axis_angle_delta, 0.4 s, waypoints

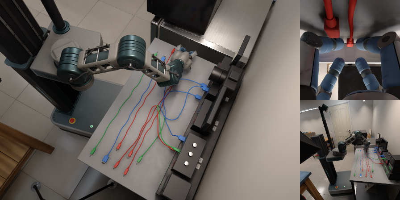R 607 237 30, 16 79 -59, -62 54 57, 36, tips 0 -27 157, 27 0 157, 0 28 157, -28 0 157. Base. Camera 588 -470 1035, -9 37 -93, 96 27 2

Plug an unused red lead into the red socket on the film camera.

position: 0.0 0.0 -0.5; rotation: -0.36 0.86 0.38 0.3; gripper: 0.9; thumb: 0.0 1.5 0.0; index: -1.3 0.0 0.0; middle: 0.0 -1.4 0.0; ring: 1.4 0.0 0.0
base: 0.0 0.0 0.0
